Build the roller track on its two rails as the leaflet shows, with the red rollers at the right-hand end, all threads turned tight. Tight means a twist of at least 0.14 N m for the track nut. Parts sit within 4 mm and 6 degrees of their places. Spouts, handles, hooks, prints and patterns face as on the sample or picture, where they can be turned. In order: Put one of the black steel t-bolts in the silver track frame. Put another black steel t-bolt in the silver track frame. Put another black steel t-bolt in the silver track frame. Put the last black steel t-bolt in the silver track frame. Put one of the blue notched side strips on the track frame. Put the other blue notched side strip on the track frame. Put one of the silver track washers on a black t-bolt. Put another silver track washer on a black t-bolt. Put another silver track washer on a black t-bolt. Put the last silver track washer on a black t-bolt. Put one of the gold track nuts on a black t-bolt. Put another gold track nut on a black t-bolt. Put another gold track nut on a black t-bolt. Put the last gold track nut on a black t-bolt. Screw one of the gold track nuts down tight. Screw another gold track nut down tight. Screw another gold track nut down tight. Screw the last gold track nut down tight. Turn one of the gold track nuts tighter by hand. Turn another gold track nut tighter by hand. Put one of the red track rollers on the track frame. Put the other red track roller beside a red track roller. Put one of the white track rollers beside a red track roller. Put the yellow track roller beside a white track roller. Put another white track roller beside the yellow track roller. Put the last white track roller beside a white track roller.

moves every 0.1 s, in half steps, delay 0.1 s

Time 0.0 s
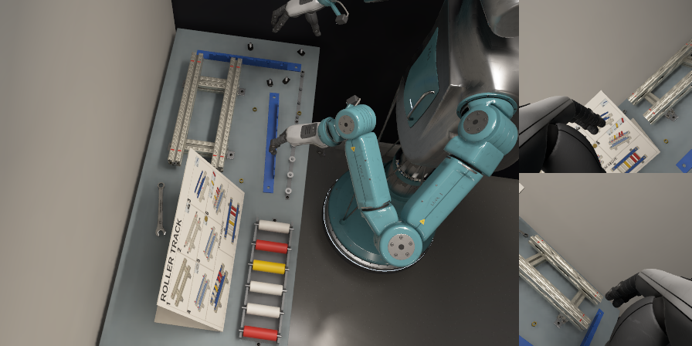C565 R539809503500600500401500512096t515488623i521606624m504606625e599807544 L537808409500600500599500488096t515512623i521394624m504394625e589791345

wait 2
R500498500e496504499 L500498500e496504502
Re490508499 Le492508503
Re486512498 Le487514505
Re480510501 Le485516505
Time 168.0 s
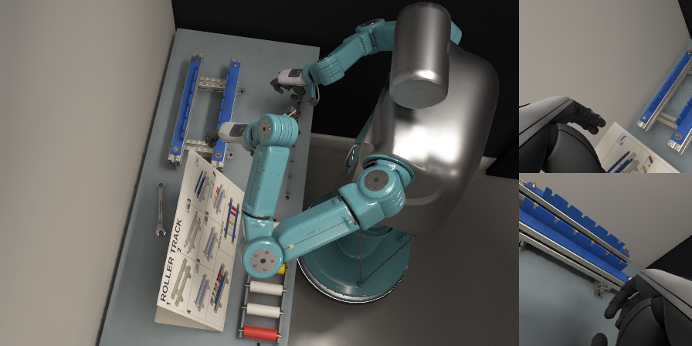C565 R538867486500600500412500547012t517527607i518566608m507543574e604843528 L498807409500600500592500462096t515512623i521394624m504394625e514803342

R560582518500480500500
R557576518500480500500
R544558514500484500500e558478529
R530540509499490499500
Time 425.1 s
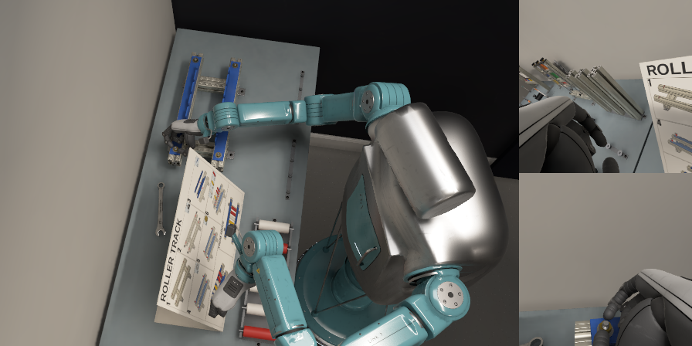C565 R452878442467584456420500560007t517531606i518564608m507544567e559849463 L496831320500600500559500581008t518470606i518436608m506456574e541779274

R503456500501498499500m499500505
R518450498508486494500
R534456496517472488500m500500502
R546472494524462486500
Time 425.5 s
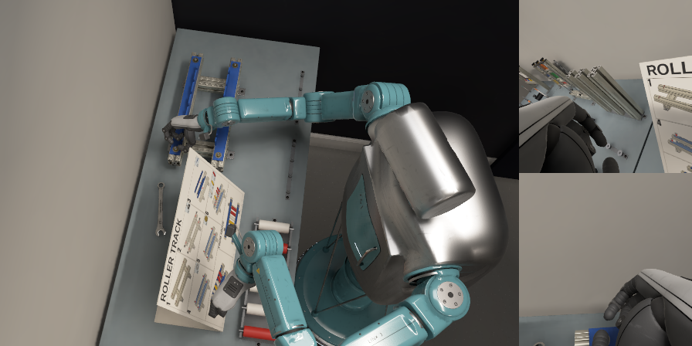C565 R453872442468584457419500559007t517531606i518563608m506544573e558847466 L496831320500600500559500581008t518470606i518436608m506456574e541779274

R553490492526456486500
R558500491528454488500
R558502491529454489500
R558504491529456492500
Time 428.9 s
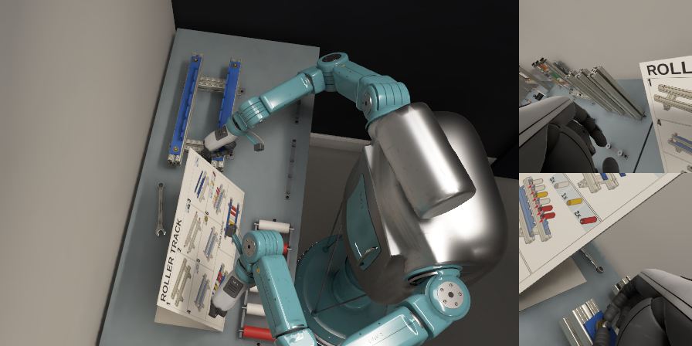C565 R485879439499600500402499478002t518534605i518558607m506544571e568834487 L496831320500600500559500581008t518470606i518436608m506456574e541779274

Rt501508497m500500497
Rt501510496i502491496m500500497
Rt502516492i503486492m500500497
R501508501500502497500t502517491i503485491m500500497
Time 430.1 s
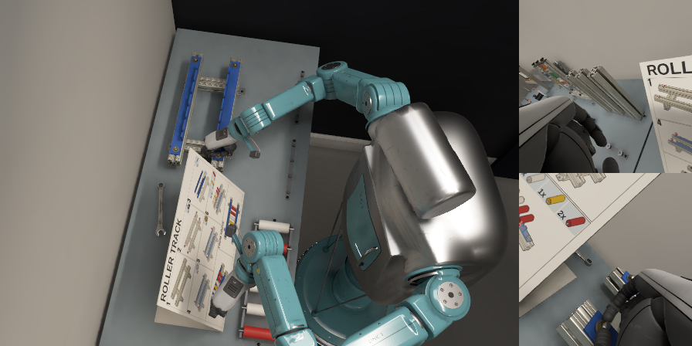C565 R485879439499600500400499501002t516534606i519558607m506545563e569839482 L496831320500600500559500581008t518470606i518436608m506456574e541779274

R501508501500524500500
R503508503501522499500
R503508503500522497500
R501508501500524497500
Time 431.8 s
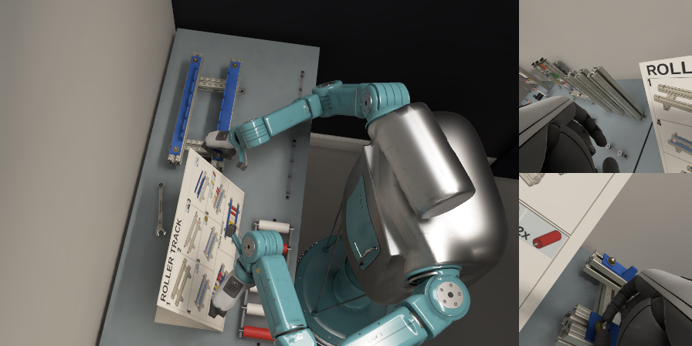C565 R485878439500600500408500539003t516533606i519559608m506545563e566846472 L496831320500600500559500581008t518470606i518436608m506456574e541779274

R500500500500486500500t500497500i500503500
R500500500500490500500i500503500m500499502
Rt501500500i499502500m500499506
Rm500498507
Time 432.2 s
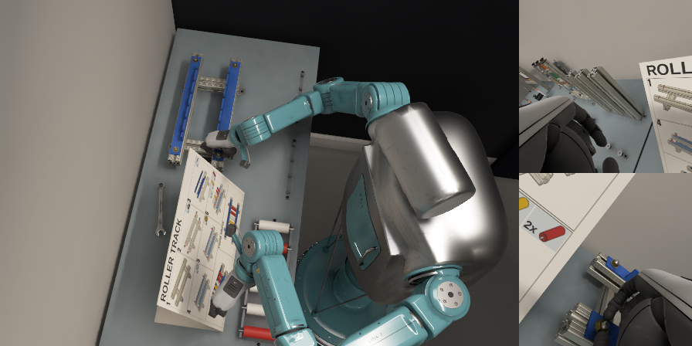C565 R485878439500600500405500532008t516530606i519562608m506544563e567845474 L496831320500600500559500581008t518470606i518436608m506456574e541779274

Rt501500500m500499507
R500500500500494500500t501500500i500501500m500500505
R499502501500458500500m500500502
R497502500499420499500m500501502
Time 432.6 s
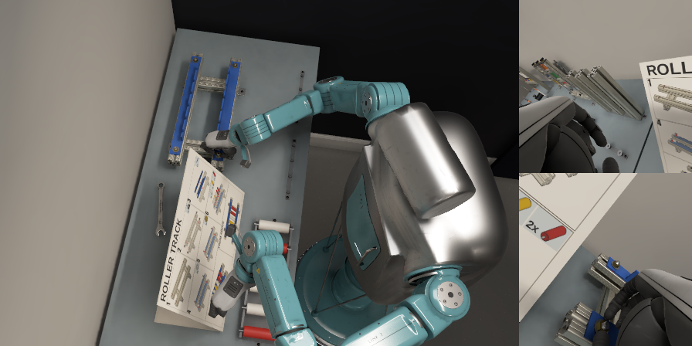C565 R485878439500600500404500526008t517530606i518563608m506543572e567845474 L496831320500600500559500581008t518470606i518436608m506456574e541779274

R497500500499402499500
R499500499500398500500
R499500499499398501500
R497498500497406500500
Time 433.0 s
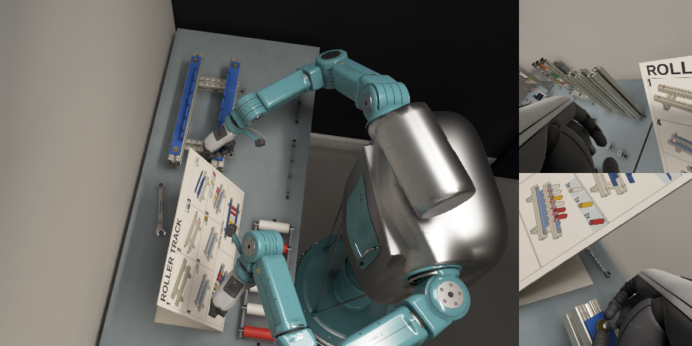C565 R485879439501600501409501458008t517530606i518564608m506543574e567832488 L496831320500600500559500581008t518470606i518436608m506456574e541779274

R497496500497438500500
hold
hold
hold
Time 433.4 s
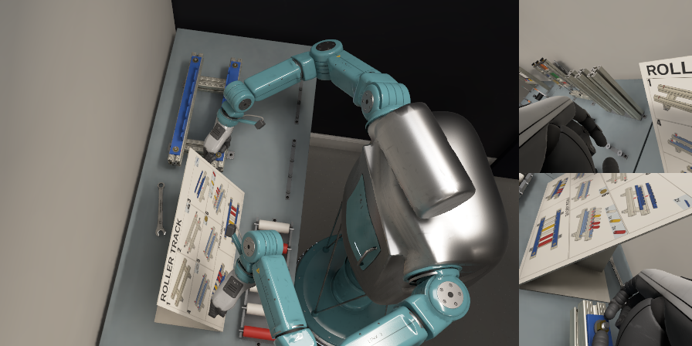C565 R485878439500600500431500428008t517530606i518564608m506544574e563825491 L496831320500600500559500581008t518470606i518436608m506456574e541779274

R499500501500500500500t500502500i500498500
Rt500505500i500495500
R500500500
R501502499i500496500
R500508500t500499499i500499499
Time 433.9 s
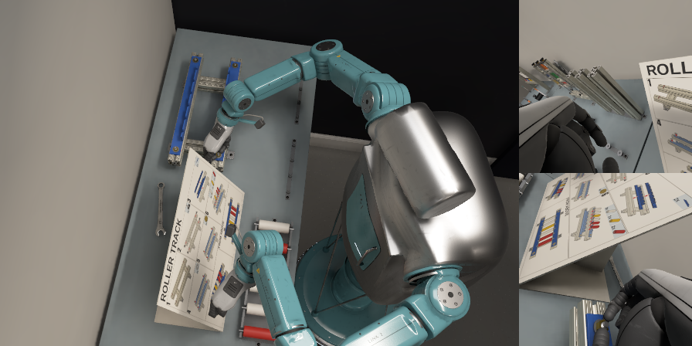C565 R485878439500600500431500428003t517534607i518560608m506544574e563825491 L496831320500600500559500581008t518470606i518436608m506456574e541779274

R500512500t501504497i501495497m500500498
Rt502510494i502491494m500500497
Rt502511495i502490495m500500497
Rt502512495i502489496m500500497
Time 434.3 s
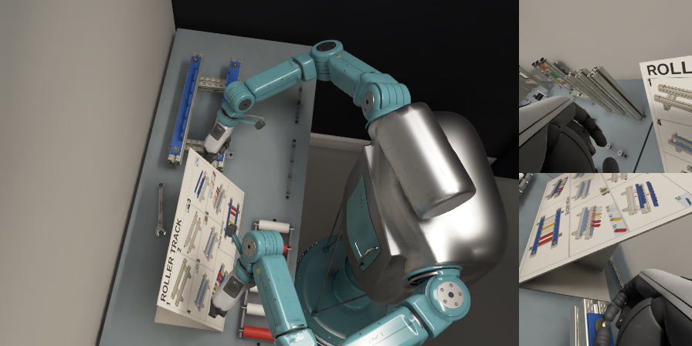C565 R484879439500600500431500428002t517534605i519559606m506544572e563826491 L496831320500600500559500581008t518470606i518436608m506456574e541779274

Rt502511495i502490496m500500497
Rt502513494i502488494m500500497
Rt502516492i502486492m500500497
R501508499500502500500t502516491m500500497
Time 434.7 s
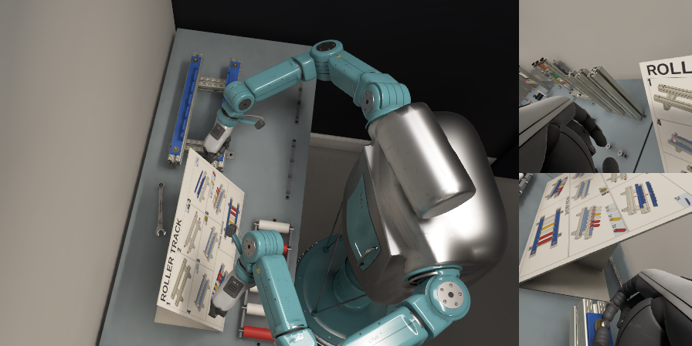C565 R484879439500600500431500428002t518534606i519558607m506544568e563826491 L496831320500600500559500581008t518470606i518436608m506456574e541779274

R501508499500510500500t502517491i502485492m500500497
R501508499500518500500m500500497
R503508500501524499500
R503508500501526499500
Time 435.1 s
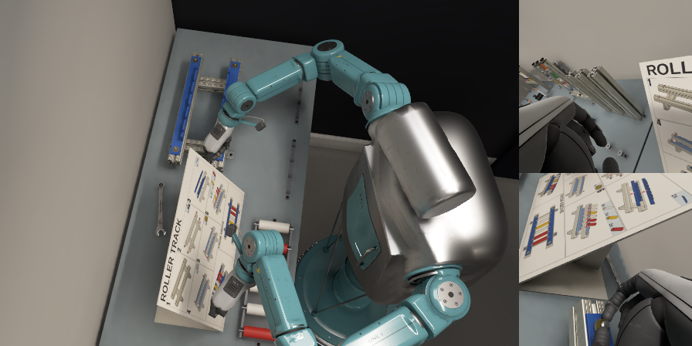C565 R484879439499600499426499433001t518534606i520558607m506544564e564826491 L496831320500600500559500581008t518470606i518436608m506456574e541779274

R503510500500526497500m500501499
R503510500499526499500
R503510500501526499500
R501510501501526499500
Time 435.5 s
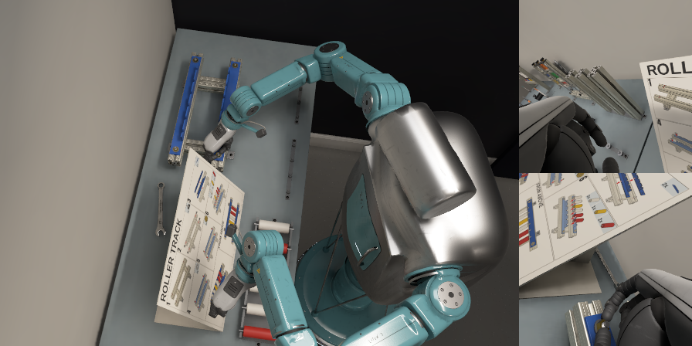C565 R484879439499600499415499448002t516534606i520558607m506544563e566827491 L496831320500600500559500581008t518470606i518436608m506456574e541779274

R501510501501526499500
R501510501501526499500
R503510500500526497500
R503510500499526499500
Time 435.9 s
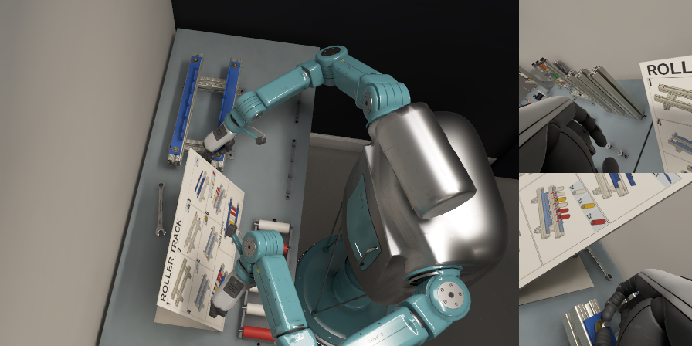C565 R485879439499600500407499464002t516534606i520558607m506545563e567830489 L496831320500600500559500581008t518470606i518436608m506456574e541779274

R503510500500526500500
R501510501501526499500t505517490i501485490
R501510501500526497500
R501510501500526497500
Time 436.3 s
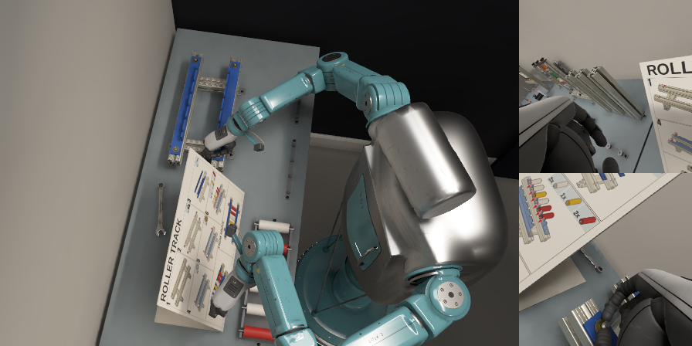C565 R485879439499600500402499479002t516534606i520558607m506545563e568834486 L496831320500600500559500581008t518470606i518436608m506456574e541779274

R501510501501528499500
R501510501501528499500
R501510501501528499500
R503510500499526499500
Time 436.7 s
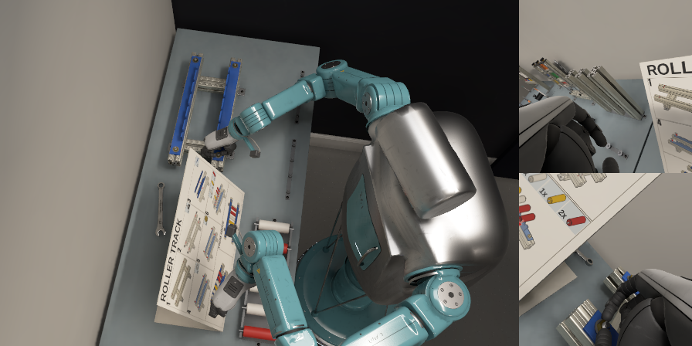C565 R485879439499600500400499500002t516534606i520558607m506545563e568838483 L496831320500600500559500581008t518470606i518436608m506456574e541779274

R501510501499526499500
R501510501501526499500
R501510501501518499500t507517490i502484491
hold
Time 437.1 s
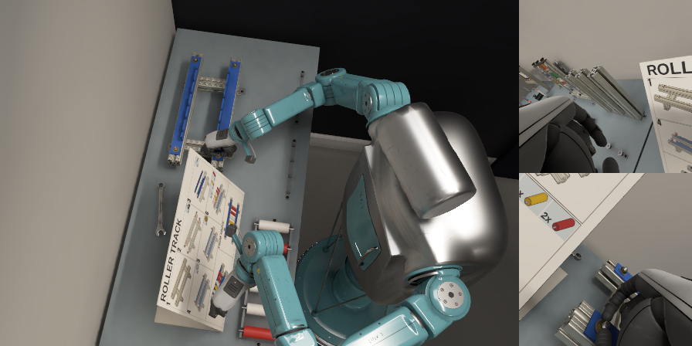C565 R485879439499600499401499515002t515534606i520558607m506545563e568842478 L496831320500600500559500581008t518470606i518436608m506456574e541779274

hold
hold
R501504499500498497500t505514493i502488494
R501498499501496499500t502505498i501496498
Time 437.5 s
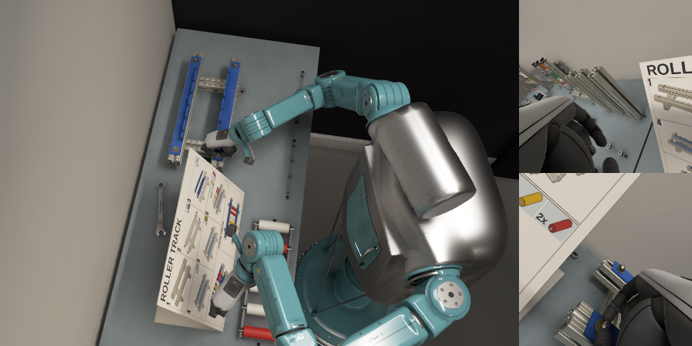C565 R485879439499600500402499520002t516534606i518558607m506545563e568843478 L496831320500600500559500581008t518470606i518436608m506456574e541779274

R501498499501496499500t500499500i500501500
R500498500500496500500t499498500
R500500500500490500500t500497500i500502500
R500500500500486500500t500497500i500502500
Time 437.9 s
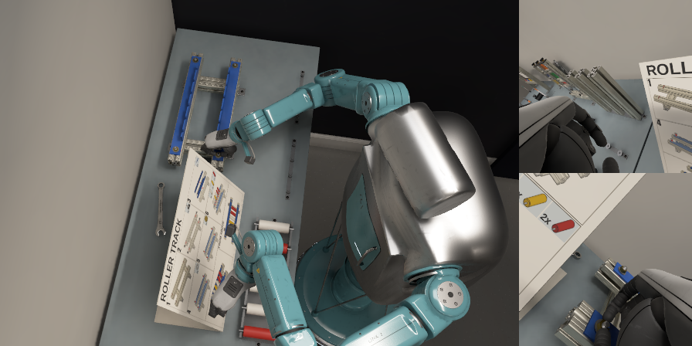C565 R485878439500600500401500516003t516533606i518559608m506545563e568842479 L496831320500600500559500581008t518470606i518436608m506456574e541779274

R500500500500490500500t500498500i500503500
Rt500499500m500499504
Rt501499500i499502500m500499506
Rm500500506
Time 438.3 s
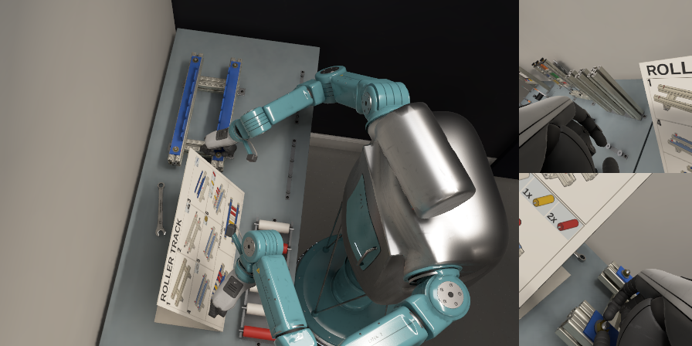C565 R485878439500600500400500510007t516531606i518562608m506545563e568840480 L496831320500600500559500581008t518470606i518436608m506456574e541779274

R500498500m500500506
R500480500m500500505
R500460500t501500500m500500502
R500454500m500500502
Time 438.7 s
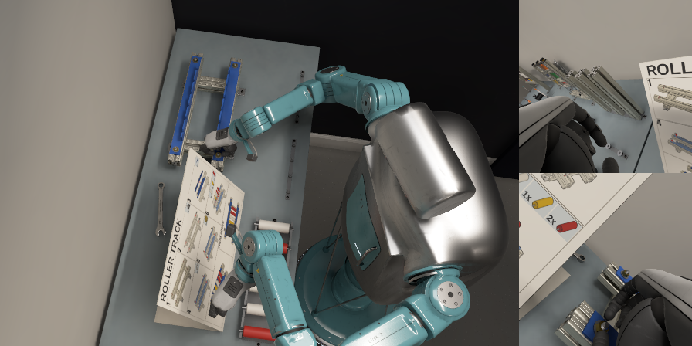C565 R485877439500600500400500510008t517530606i518563608m506544572e568840480 L496831320500600500559500581008t518470606i518436608m506456574e541779274

R500458500m500500502
R500474500
hold
hold
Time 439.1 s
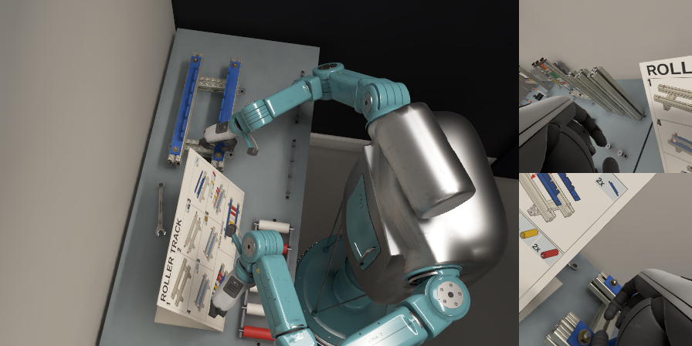C565 R485868439500600500400500510008t518530606i518563608m506543574e565838481 L496831320500600500559500581008t518470606i518436608m506456574e541779274

hold
R500502500500474500500
R500502500500450500500
R499500501500442500500
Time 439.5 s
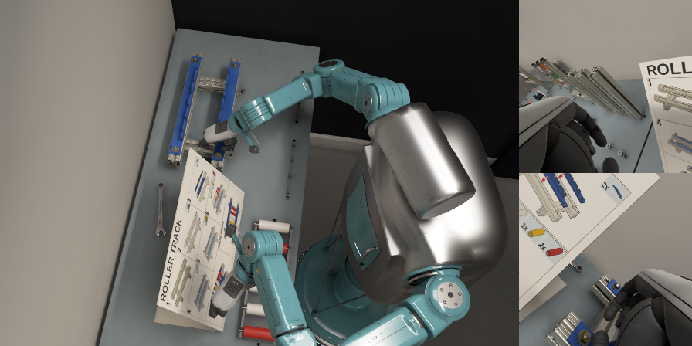C565 R485868439500600500400500503008t518530606i518563608m506543574e566837483 L496831320500600500559500581008t518470606i518436608m506456574e541779274

R499500499499440499500
R499500499499440499500
R500500500500440500500
R499500501500440500500
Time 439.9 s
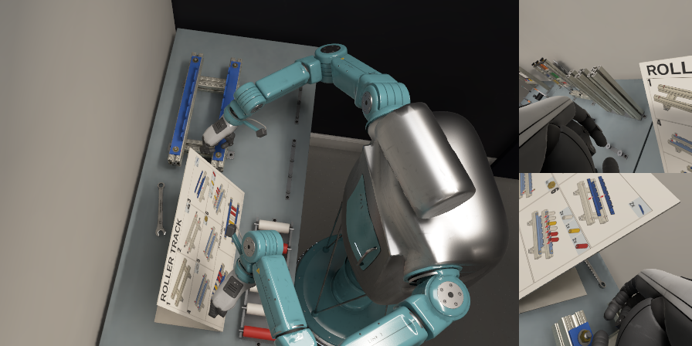C565 R485869439501600500408501460008t518530606i518563608m506543574e566828490 L496831320500600500559500581008t518470606i518436608m506456574e541779274

R499502501500442500500
R499506499499444501500
R500512497500450500500
R500522497500464500500
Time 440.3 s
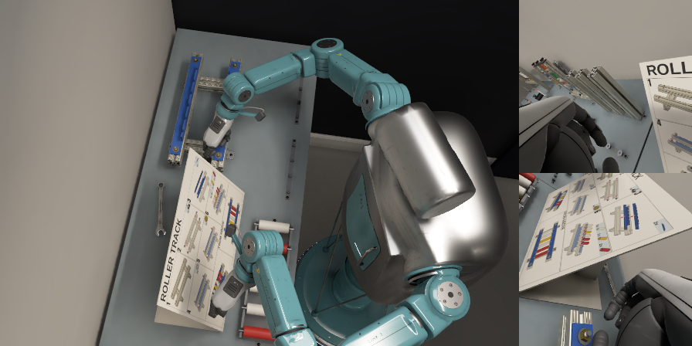C565 R485869439500600500437500422008t518530606i518563608m506543574e562824491 L496831320500600500559500581008t518470606i518436608m506456574e541779274

R500530500500480500500
R500524500500490500500
hold
hold
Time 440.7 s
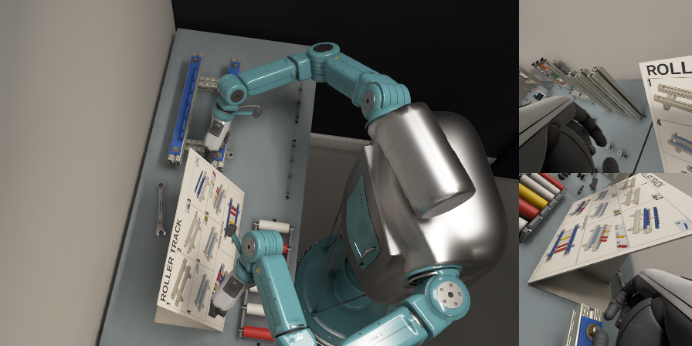C565 R484874439500600500448500414008t518530606i518563608m506543574e560826489 L496831320500600500559500581008t518470606i518436608m506456574e541779274

hold
R500504500
R500510500
R501514499
R500514500
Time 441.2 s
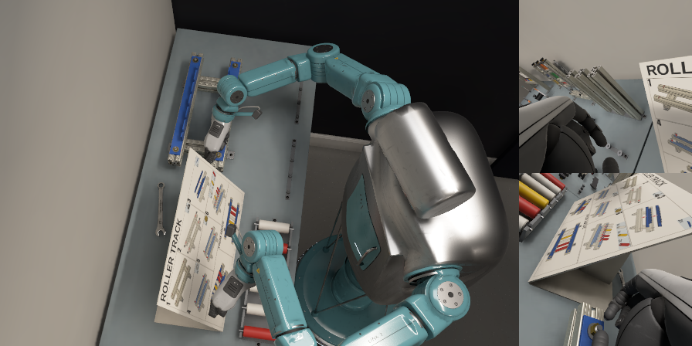C565 R484875439500600500448500414008t518530606i518563608m506543574e560827489 L496831320500600500559500581008t518470606i518436608m506456574e541779274

R501514501
R501512501
R500508500
hold
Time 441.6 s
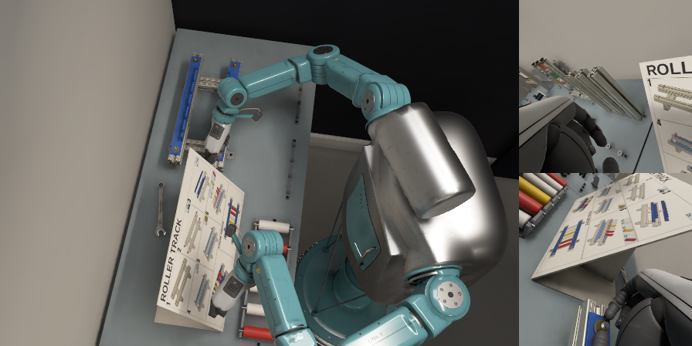C565 R485878439500600500448500414008t518530606i518563608m506543574e560828488 L496831320500600500559500581008t518470606i518436608m506456574e541779274

hold
hold
R500498500500502500500t500505500i501495500
hold
hold
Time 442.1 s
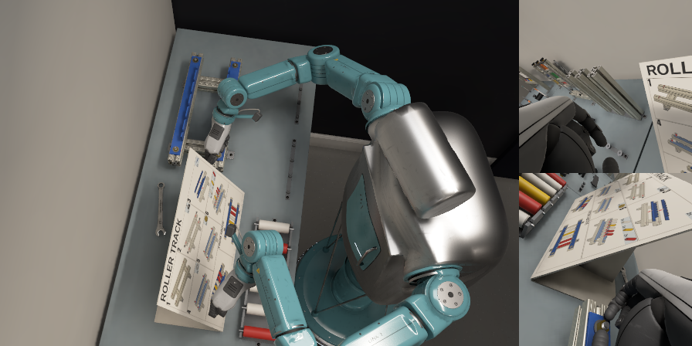C565 R485878439500600500448500415005t518532606i518561608m506543574e560828488 L496831320500600500559500581008t518470606i518436608m506456574e541779274

R500502500i500498500
R500508500t500500499i500497499
R500512500t501505497i501493496m500500497
Rt501510495i502489494
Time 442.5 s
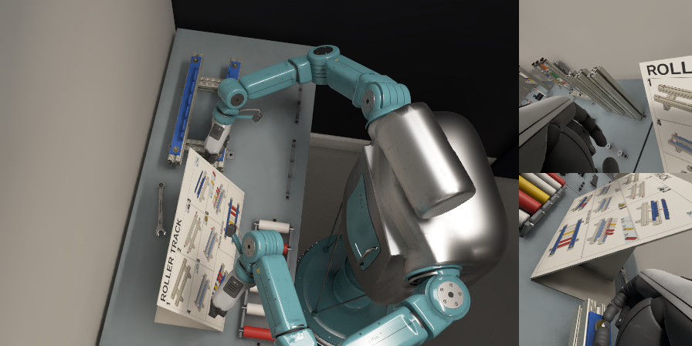C565 R484879439500600500448500415002t518534606i518558607m506543574e560828488 L496831320500600500559500581008t518470606i518436608m506456574e541779274

R501508501t501509496i502491495m500500497
Rt501508497m500500497
Rt501507497i502492496m500500497
Rt500508496i501491495m500500497
Rt501514493i502486492m500500497
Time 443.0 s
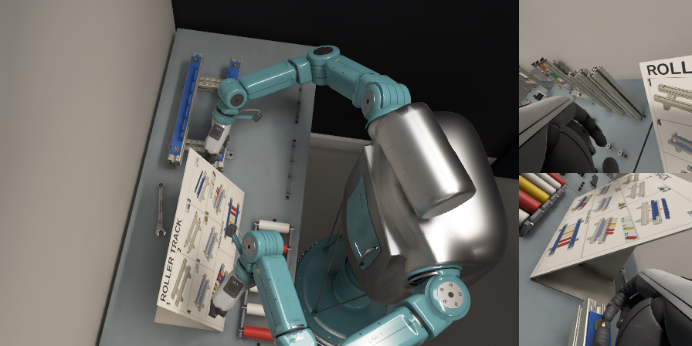C565 R484879439499600500448500415002t518534605i519558607m507544569e560828488 L496831320500600500559500581008t518470606i518436608m506456574e541779274

Rt501514492m500500497
R501508501500510497500t502516492i503484491m500500497
R501508501500520497500m500500497
R501508501500524500500
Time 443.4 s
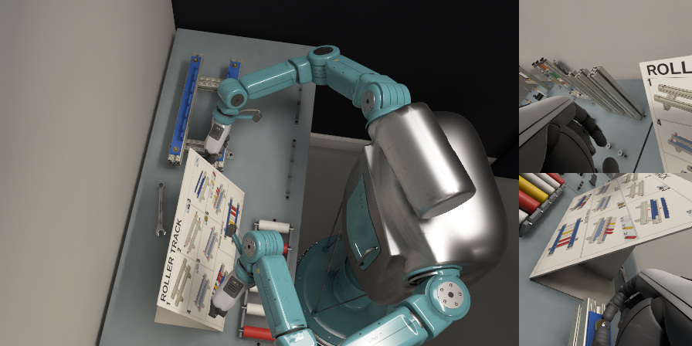C565 R484879439500600500445500416002t518534605i519558607m507544566e561828488 L496831320500600500559500581008t518470606i518436608m506456574e541779274

R501508501500524500500
R501508501501526499500m500501499
R501508501501526499500
R501508501500526500500
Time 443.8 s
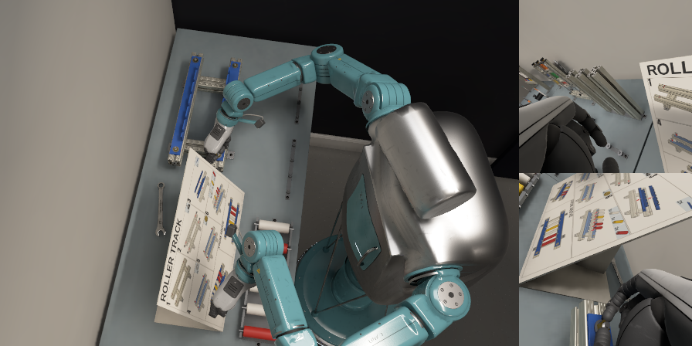C565 R485879439500600500432500427002t517534606i519558608m507544563e563828489 L496831320500600500559500581008t518470606i518436608m506456574e541779274

R500510503499526499500
R501510501499526499500
R501510501501526499500
R501510501501526499500
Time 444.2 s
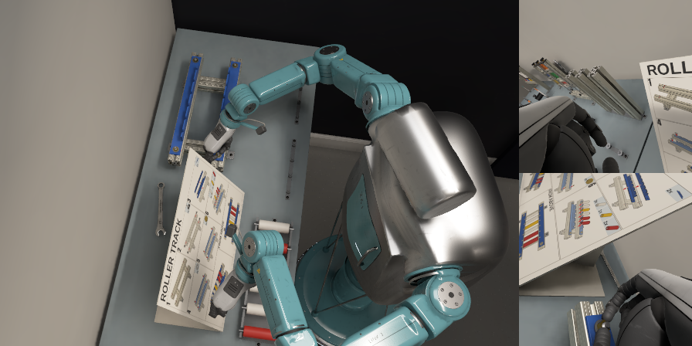C565 R485879439500600499420499441002t517534606i519558608m507545563e566829490 L496831320500600500559500581008t518470606i518436608m506456574e541779274

R501510501501528499500
R501510501499528499500
R501510501499526499500
R501510501501526499500
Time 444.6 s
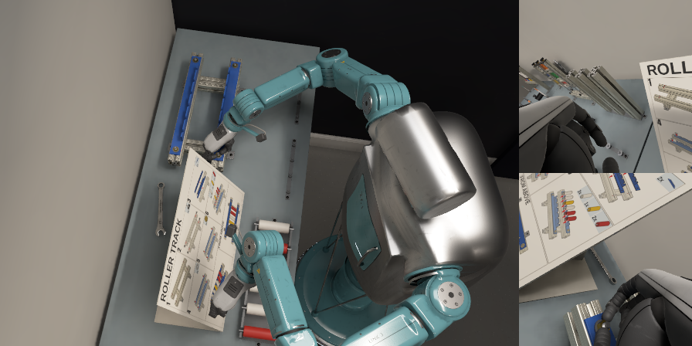C565 R485879439500600500410499457002t517534606i519558608m507545563e568832488 L496831320500600500559500581008t518470606i518436608m506456574e541779274

R501510501501526499500
R501510501500526497500
R500510503500526497500t505516491
R500510503501528499500
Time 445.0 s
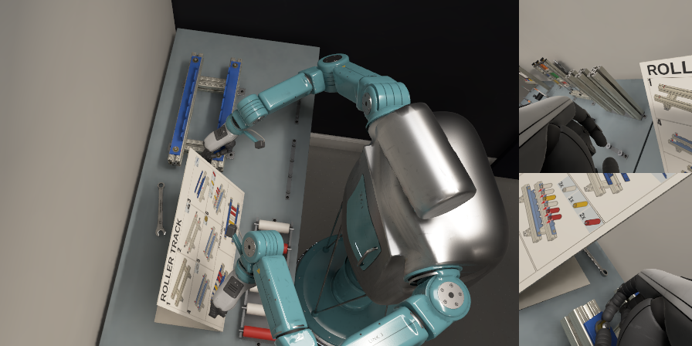C565 R485879439500600500404500473002t515534606i519558608m507545563e569835486 L496831320500600500559500581008t518470606i518436608m506456574e541779274

R502510504500528500500
R502510504500526500500
R502510504501526499500
R502510504500518497500
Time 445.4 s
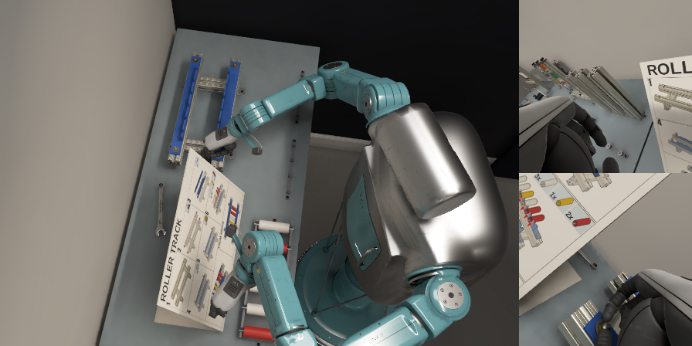C565 R485879439499600499400499491002t514534606i520559608m507545563e570839482 L496831320500600500559500581008t518470606i518436608m506456574e541779274

hold
Rt507517490i502483490
R502510504501502499500
hold
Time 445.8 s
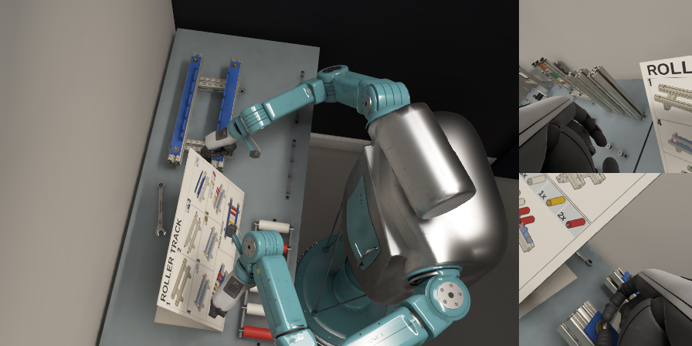C565 R485879439499600499400499498002t514534606i520558608m507545563e569840481 L496831320500600500559500581008t518470606i518436608m506456574e541779274

hold
R501504501501500499500t505513493i502487493
R501498501501496499500t501505498i501496498
R501498501499496499500t499499500i500501500
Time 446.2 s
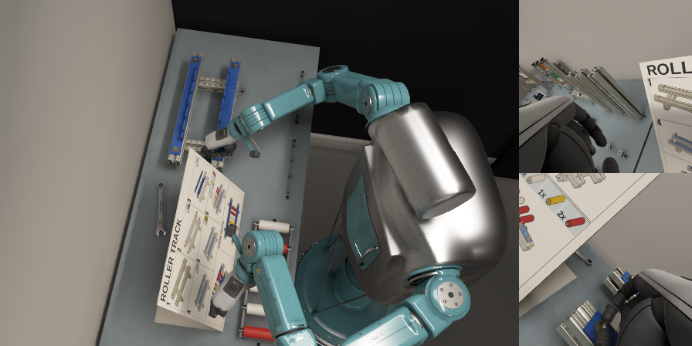C565 R485879439500600500400500498002t516534606i519558608m507545563e569840481 L496831320500600500559500581008t518470606i518436608m506456574e541779274

R501498501499496499500t499498500i500502500
R501500501500490500500t499497501i500502500
R499500501500486500500t499497500i500503500
R500500500500490500500
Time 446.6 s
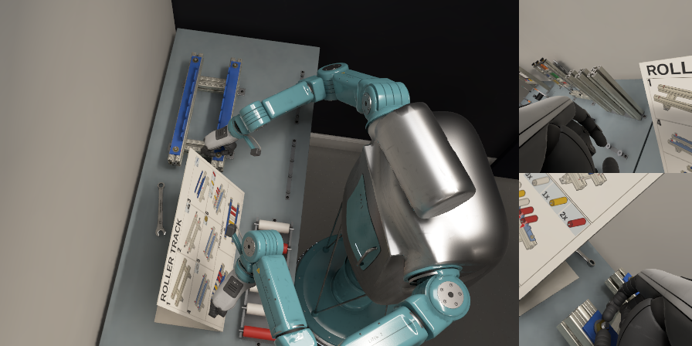C565 R485878439500600500400500493005t515532606i519560608m507545563e569839482 L496831320500600500559500581008t518470606i518436608m506456574e541779274

R500500500t500499500i499503500m500499502
Rt502500500m500499506
Rm500498507
R500496500t502500500m500499507
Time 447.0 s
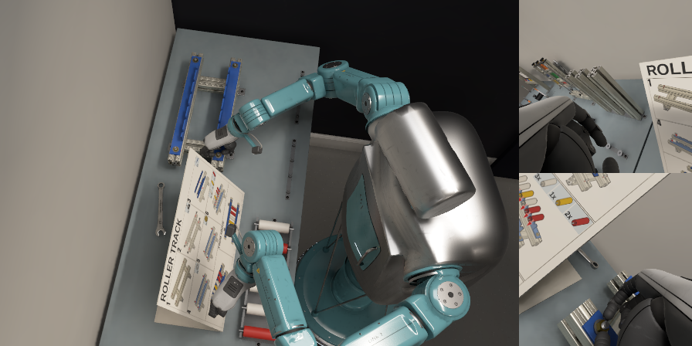C565 R485878439500600500401500488008t515531606i518563608m507544565e569838483 L496831320500600500559500581008t518470606i518436608m506456574e541779274

R500480500m500500505
R500462500m500501504
R500454500
R500458500
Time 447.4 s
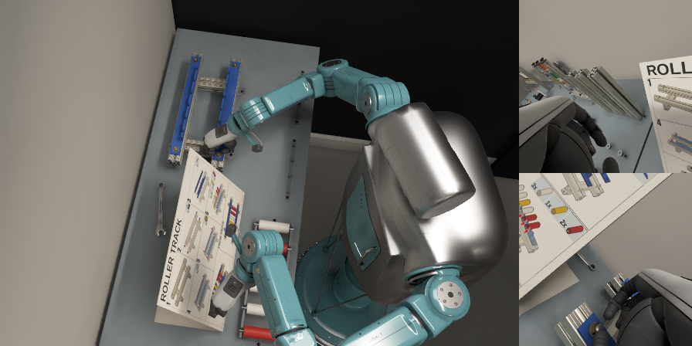C565 R485874439500600500401500488008t517531606i518564608m507543573e568837484 L496831320500600500559500581008t518470606i518436608m506456574e541779274

R500474500
hold
hold
hold
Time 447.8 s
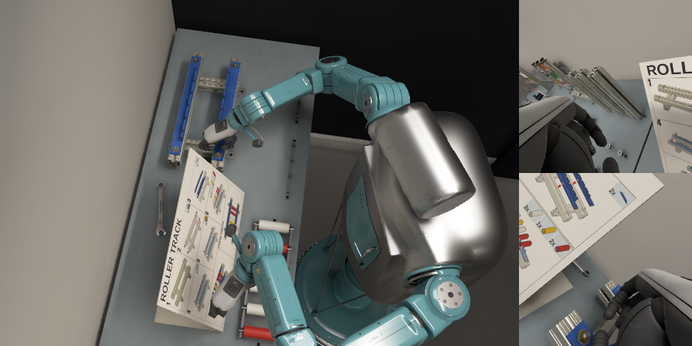C565 R485868439500600500401500488008t517531606i518564608m507544574e567835485 L496831320500600500559500581008t518470606i518436608m506456574e541779274

R499510499500478500500
R499518499500462500500
R499526501500472500500
R500528500
